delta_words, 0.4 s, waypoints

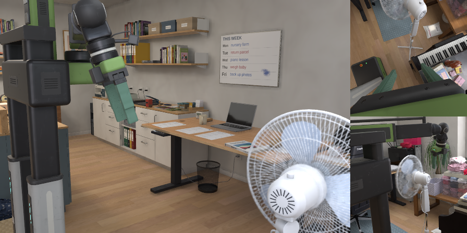R -122 129 775, 30 95 4, 46 -10 -88, 79. Camera 1347, 0 16 99, 100 -1 0

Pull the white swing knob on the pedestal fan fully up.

R right 141 up 25 away 5 tipaway 5 cw 7 tipright 13 close 10
